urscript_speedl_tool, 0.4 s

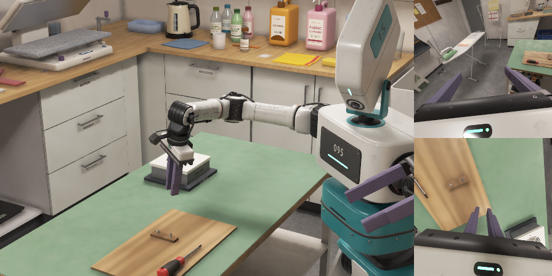R -115 877 1832, -13 98 14, -47 -18 86, 22. L 276 567 1089, -88 46 -5, -1 9 100, 128. Base. Camera 993, 0 36 93, 100 1 0

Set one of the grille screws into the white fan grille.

speedl(in_tool([0.116, -0.190, -0.001, 0.34, -0.03, -0.93]), a=5) # right
rq_move(210) # right
speedl(in_tool([0.000, 0.000, 0.000, 0.00, 0.00, 0.00]), a=5) # left
rq_move(0) # left
set_base([0.000, 0.000, 0.000])
